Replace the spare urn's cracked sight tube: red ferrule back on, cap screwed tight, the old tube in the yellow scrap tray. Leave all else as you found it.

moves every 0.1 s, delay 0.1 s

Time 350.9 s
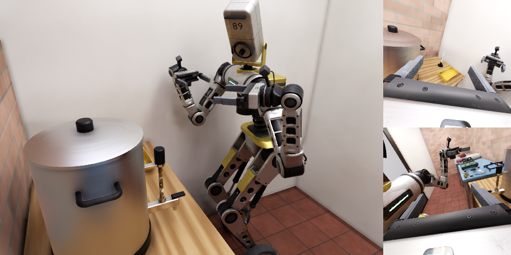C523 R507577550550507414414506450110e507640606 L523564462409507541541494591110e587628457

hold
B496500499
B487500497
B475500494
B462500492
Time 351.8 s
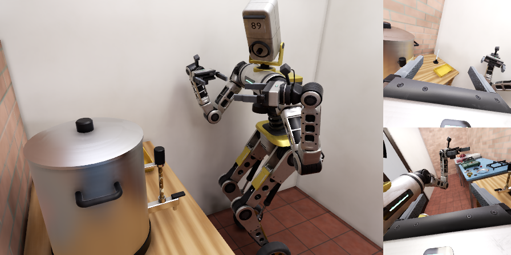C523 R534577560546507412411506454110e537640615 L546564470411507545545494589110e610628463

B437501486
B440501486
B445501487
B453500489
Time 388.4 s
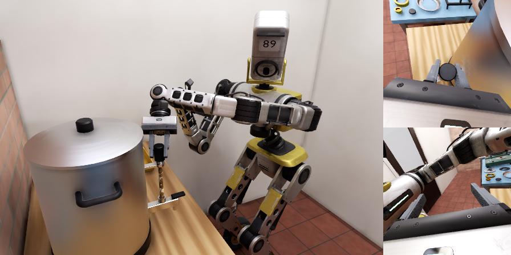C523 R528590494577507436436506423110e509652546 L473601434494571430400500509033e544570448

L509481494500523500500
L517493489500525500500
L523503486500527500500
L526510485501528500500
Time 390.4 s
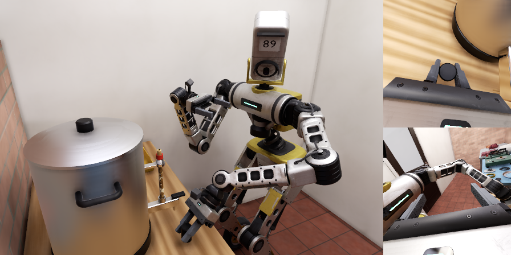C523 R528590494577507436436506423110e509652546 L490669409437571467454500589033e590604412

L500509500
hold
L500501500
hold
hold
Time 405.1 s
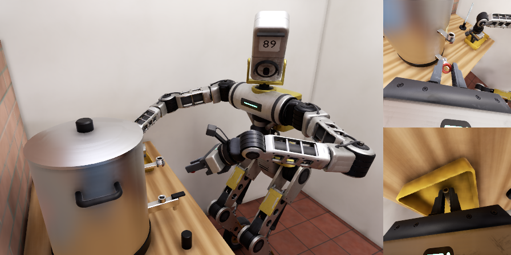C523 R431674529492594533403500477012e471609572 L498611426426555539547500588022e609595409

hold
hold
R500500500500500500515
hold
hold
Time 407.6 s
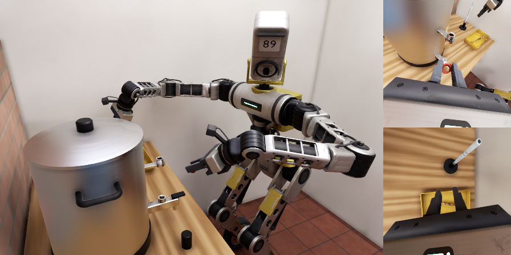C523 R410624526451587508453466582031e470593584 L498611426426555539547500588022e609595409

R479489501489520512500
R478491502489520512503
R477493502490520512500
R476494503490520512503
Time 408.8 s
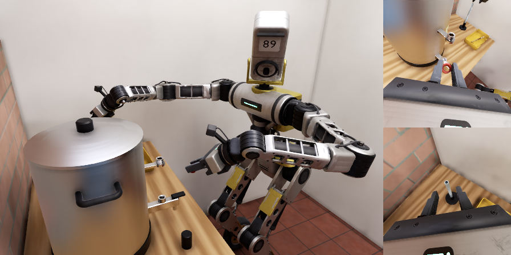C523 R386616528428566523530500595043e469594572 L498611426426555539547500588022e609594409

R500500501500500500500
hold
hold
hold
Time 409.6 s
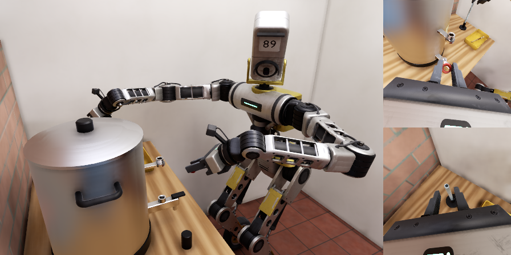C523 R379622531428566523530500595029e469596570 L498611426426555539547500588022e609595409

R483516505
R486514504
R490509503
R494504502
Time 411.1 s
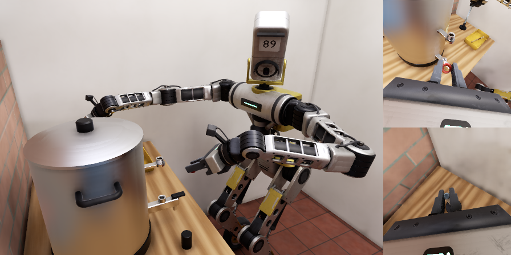C523 R374628533428566523530500595012e470597564 L498611426426555539547500588022e609595409

R500470500
R502463498
R505465496500498500500
R517469488500494500500
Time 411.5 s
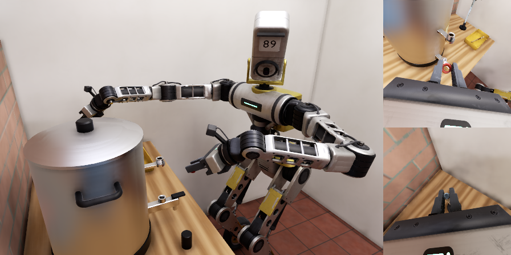C523 R375612531428566522528500596012e470590564 L498611426426555540547500588022e609595409

R531473481500489500500
R539476475500487500500
R541477473500486500500
R542477472500485500500
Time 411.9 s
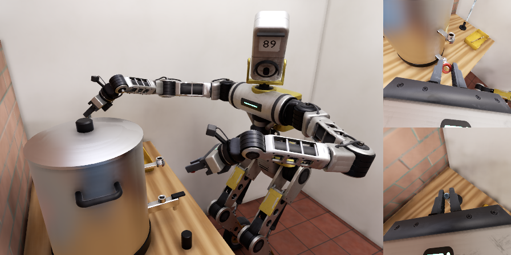C523 R390603522425565509512500599012e469589574 L498611426426555540547500588022e609595409

R543476472500485499500
R543476472500485499500
R543476471500485500500
R543477472500486500500
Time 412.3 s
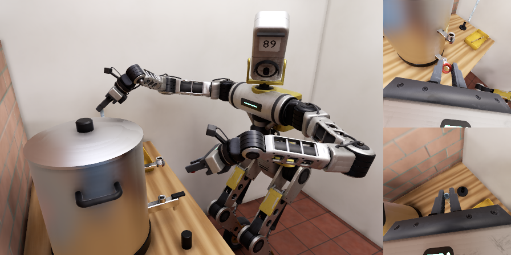C523 R408593510425565492490499599012e469586577 L498611426426555540547500588022e609595409

R543476472499486499500
R543476472500485499500
R543476472500485500500
R543476472500485500500
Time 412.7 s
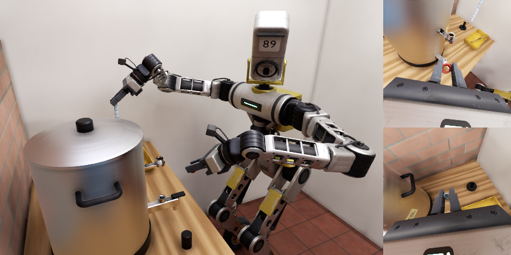C523 R429581497429565474466500594012e470582574 L498611426426555540547500588022e609595409

R544476471500485500500
R544476469500485500500
R544476468500484499500
R541478466500484499500
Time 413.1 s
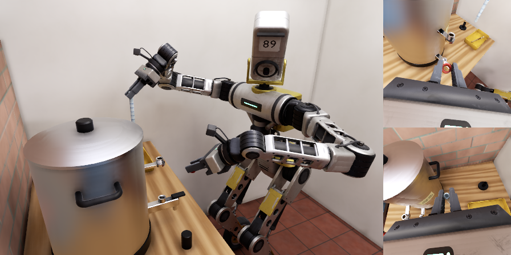C523 R448571484437566459445500584012e472576566 L498611426426555539547500588022e609595409

R537480463500484500500
R533484461500485500500
R529486459499485500500
R524488457499485500500
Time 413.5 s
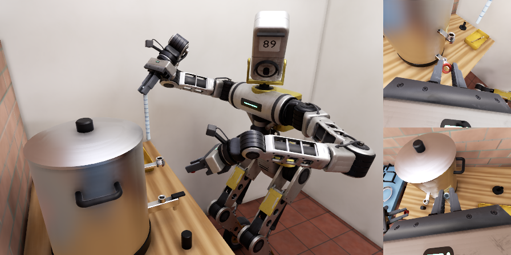C523 R460564469446566447430500571012e476571554 L498611426426555539547500588022e609594409

R521491456500485500500
R519494452500485500500
R518495449499485500500
R516496451499485501500
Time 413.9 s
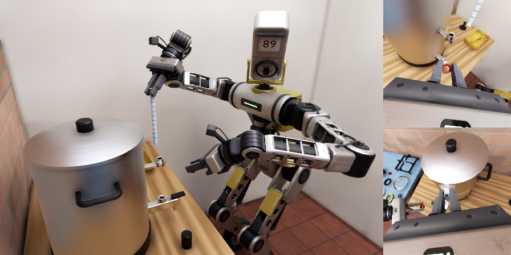C523 R470561445462566436414500551012e483568541 L498611426426555539547500588022e609594409

R514499457499487501500
R508504474499492500500
R502507490
R499506499
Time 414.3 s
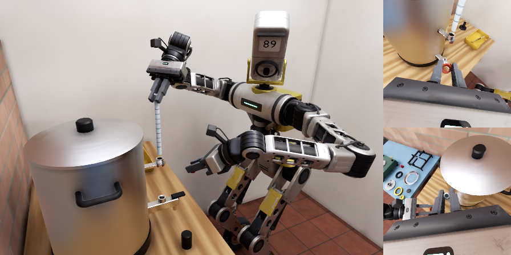C523 R473562436468566432410500543012e488568533 L498611426426555540547500588022e609595409

R499504500
R500502500
hold
hold
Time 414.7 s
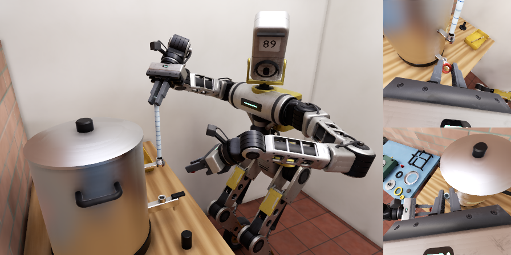C523 R472564436468566432410500543012e488568533 L498611426426555539547500588022e609595409

hold
R500500500501500500500
R500501501
R500503500
R500506500
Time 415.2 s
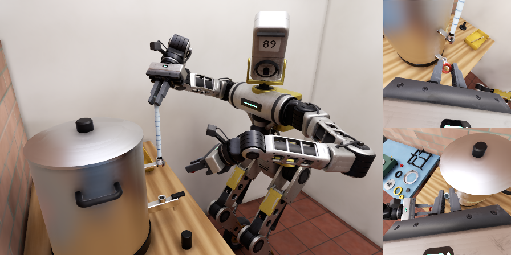C523 R472565436468566432410500543012e488568533 L498611426426555539547500588022e609595409

R500507500
R500507500
R500505500
hold
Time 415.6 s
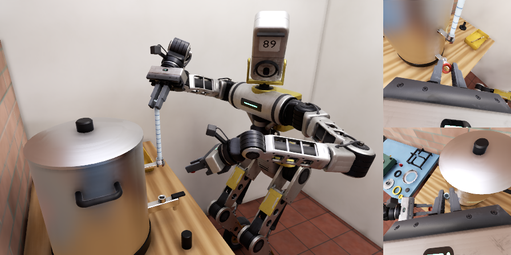C523 R472567436468566432410500543012e486570534 L498611426426555539547500588022e609595409

hold
hold
R500520500
R500540500
R499551500
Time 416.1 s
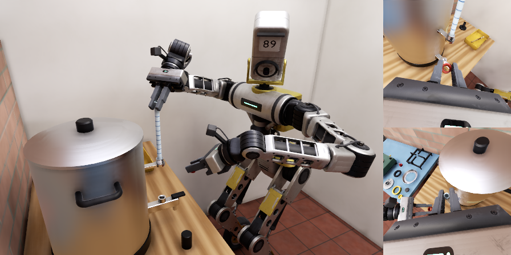C523 R473573436468566432410500543012e483576535 L498611426426555539547500588022e609595409

R500549500
R500549500
R500547500
R500539500
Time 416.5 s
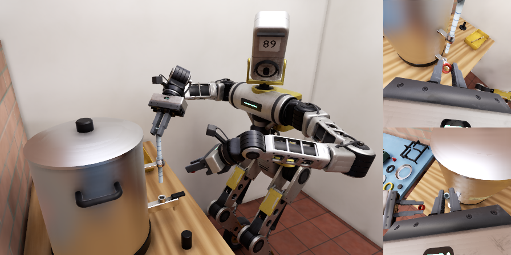C523 R472594436468566432410500543012e479588539 L498611426426555539547500588022e609595409

R500529500
R500521500
R500516500
R500511501501500500500
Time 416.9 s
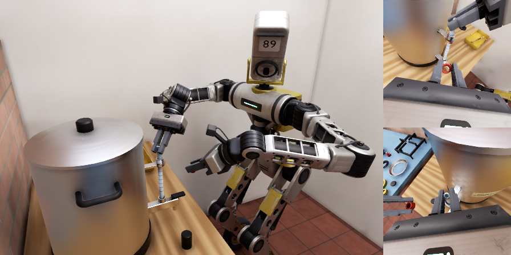C523 R472606436468566432410500543012e478594541 L498611426426555539547500588022e609595409

R500507501
R500503500
hold
hold
R500502500500500500528
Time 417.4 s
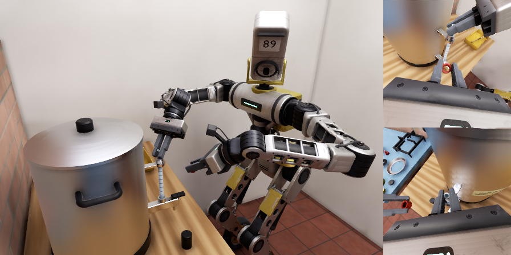C523 R472608436468566432410500543012e478594541 L498611426426555539547500588022e609594409

hold
hold
hold
R504492509
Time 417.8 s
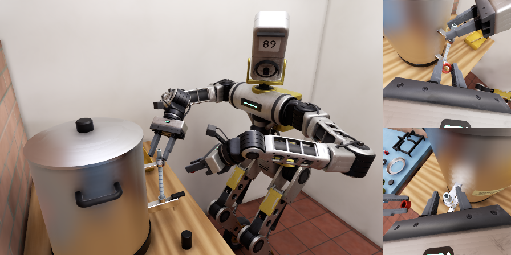C523 R472608436468566432410500543040e478595541 L498611426426555540547500588022e609595409

R509479524
R512475539500502500507
R510484548501505500500
R507494553501506499513 L494497503500496499500
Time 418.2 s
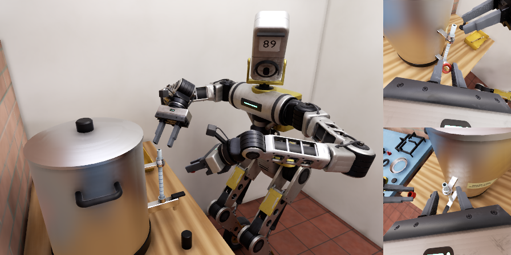C523 R477600453465566434411500547055e474592550 L498611426426555539547500588022e609595409

R505499556501507499500 L483491509499490496500
R504502557500508500509 L475486514499486494500
R504503557500508500500 L473485514498484494500
R505504557501508499508 L474486513498483494500
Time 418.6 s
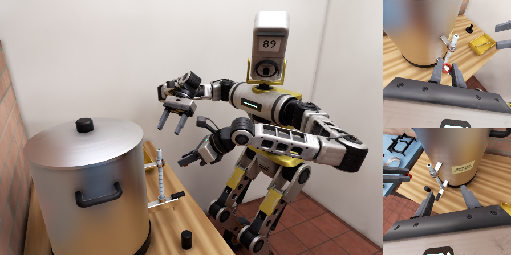C523 R479600477458566438417500556072e470593567 L487606432424561522528499596022e601588409

R505503557501508499500 L474486514499483494500
R504503553501508499506 L474485514499484494500
R503503546501507500500 L474485514499484493500
R503502535501505500500 L476489511499485494500
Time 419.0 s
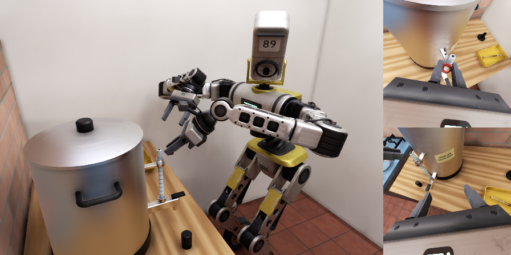C523 R481601497452566442423500564078e470594583 L478600437427568506507499600022e585578413

R502501523 L480497508499489496500
R501501511501502499500 L486504504
R500501504 L493509501500498499500
L498509500
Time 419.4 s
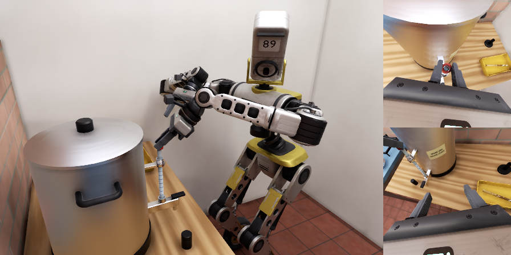C523 R481602503451567444425500566078e470593588 L471601439430571497496500600022e577575417

L500506500
L501503500
hold
hold
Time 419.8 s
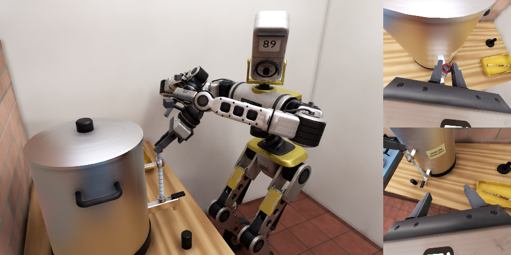C523 R481602503451567444425500566078e470593588 L471602439430571497496500600022e577576417

L500500500
hold
L500505500
L500513500
L500516500
L500512500
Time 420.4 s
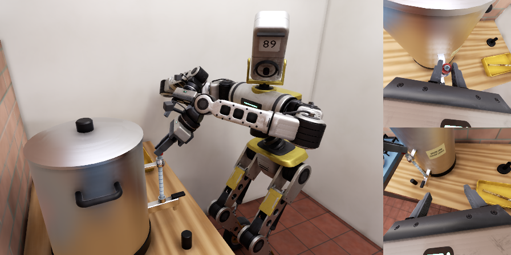C523 R481602503451567444425500566078e470593588 L471607439430571497496500600022e577578416

L500506500
L500503500
hold
hold
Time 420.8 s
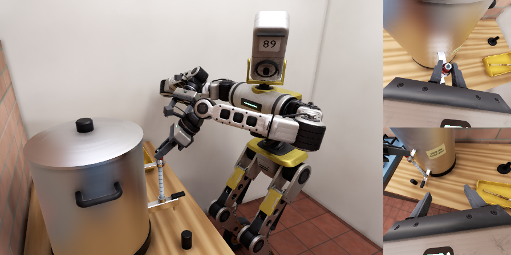C523 R481602503451567444425500566078e470593588 L471608439430571497496500600022e577579416

hold
L500500500500500500522
hold
hold
hold
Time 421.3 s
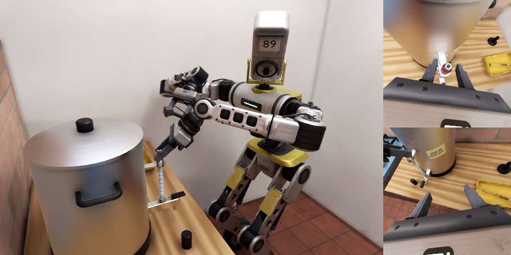C523 R481602503451567444425500566078e470593588 L471608439430571497496500600044e577579416

L508494500
L523482498
L536484493
L542500484
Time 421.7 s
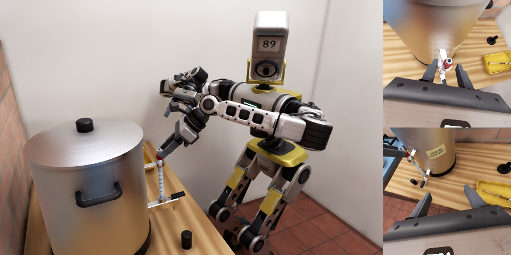C523 R481602503451567444425500566078e470593588 L482604437429571497496500600044e585578414

L540518478
L534526478500498500500e539513492
L527533480500495500503e533512495
L521540481500492500500
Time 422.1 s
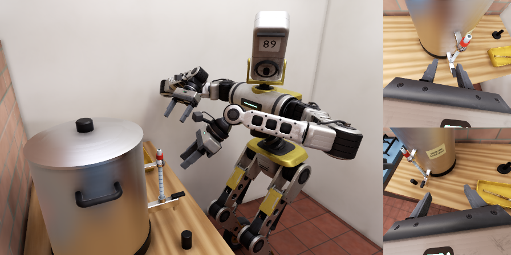C523 R481602503451567444425500566078e470593588 L496616428429570494491500600047e602583410

L515548481501489500504
L509553483500487500500
L506555485500485500503
L504555486500485500500
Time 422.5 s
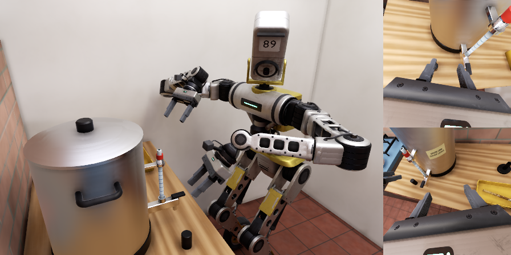C523 R481602503451567444425500566078e470593588 L500635421431570482474500597054e606592409

L504552487500486500503e493518500
L504545488500487500500
L503535490500490500500
L502525493500493500500
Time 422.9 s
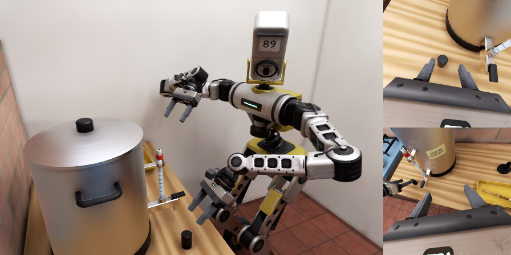C523 R481602503451567444425500566078e470593588 L501655416436571470457499590057e603600409

L501515496500495500500
L501507498
L500503499
hold
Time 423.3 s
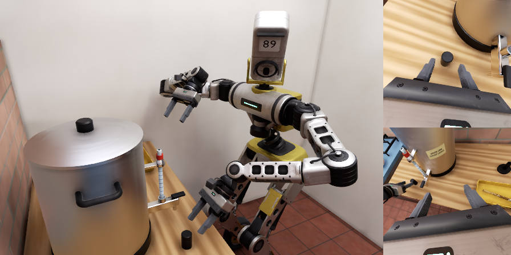C523 R481602503451567444425500566078e470593588 L502659415437570467453499588057e602602410

hold
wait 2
L493508497500500500497
L486516493500500500494
L483520491
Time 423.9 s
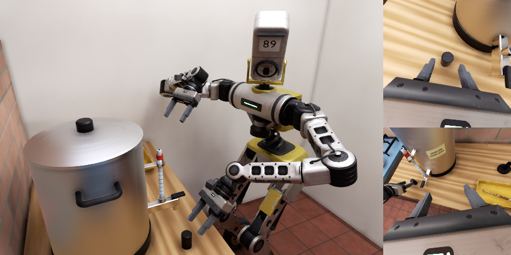C523 R481602503451567444425500566078e470593588 L499663414437571467453500588051e599604410

L483519491
L485517492
L488514493499500500497
L492510495
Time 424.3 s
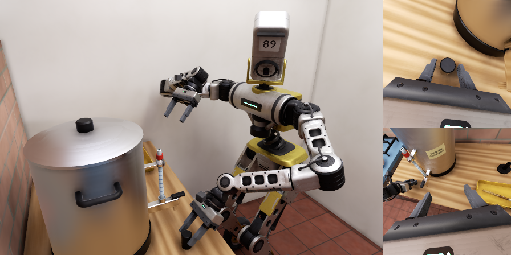C523 R481602503451567444425500566078e470593588 L493669411437571467453500588048e593607412

L495506497500500500500
Le496496500
hold
hold
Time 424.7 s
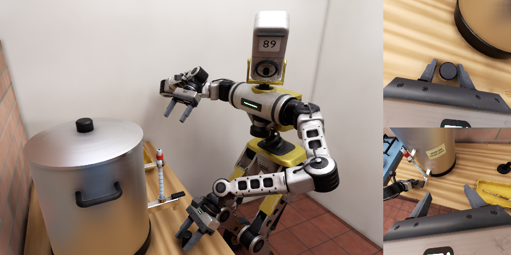C523 R481602503451567444425500566078e470593588 L491671409437570467453500589048e591607412

L500500500500500500460
L500500500500500500460
L500500500500500500467
hold
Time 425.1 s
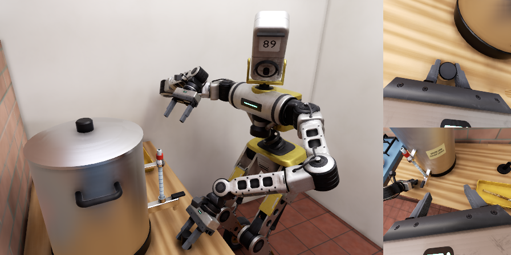C523 R481602503451567444425500566078e470593588 L491672410437570467453500589033e591607412

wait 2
L500481501500499500500
L501462501500498500500
L501451504500494500500
L501450506500489499500
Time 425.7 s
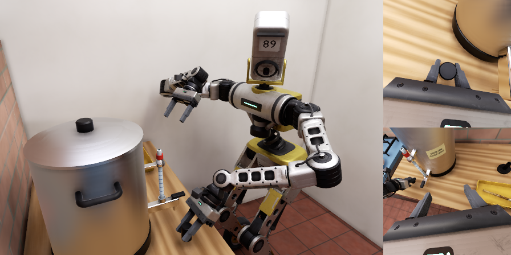C523 R481602503451567444425500566078e470593588 L491659410438570464450500586033e592602411

L501448509500486499500e490479500
L502448510500485500500e485477502
Re500499500 L502448510500485500500e483476504
L502448510500485500500e482477505
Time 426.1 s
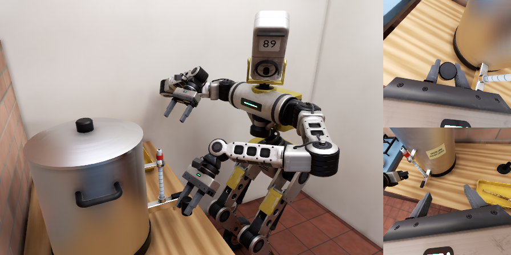C523 R481602503451567444425500566078e470593588 L492636414448571452433500574033e587593412

L502447510500485500500e481474507
L502448510500485500500e478473510
L499449511500484500500
L496452512500483500500
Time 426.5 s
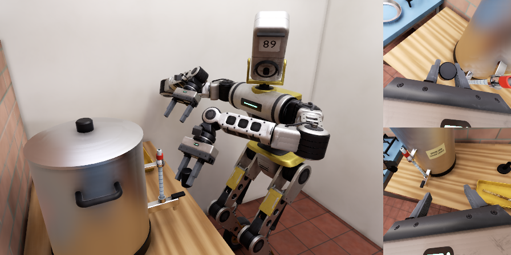C523 R481602503451567444425500566078e470593588 L492614419459571442418499557033e577582416

L490460514500481499500
L483468517500479499500e457473533
L474476520500476500500e453469545
L469482522499475500500e452470557
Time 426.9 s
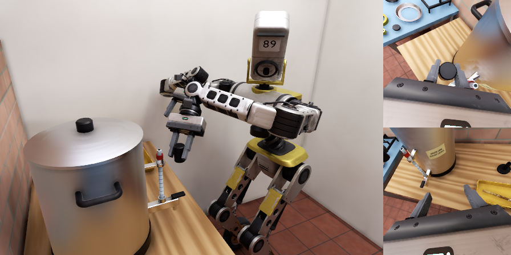C523 R481602503451567444425500566078e470593588 L486599426480571433404500528033e560570430

L470489520499478500500e457480559
L474493518499481500500e463491558
L480497513500486501500e472499548
L489501507500493501500
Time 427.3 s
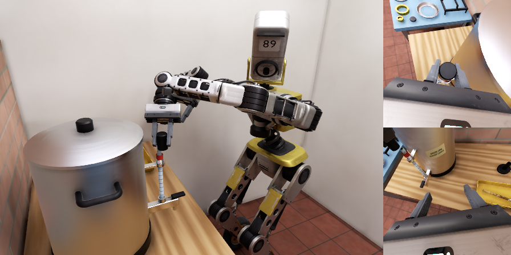C523 R481602503451567444425500566078e470593588 L475596434501571429400501500033e544565454

L497504501
hold
hold
hold
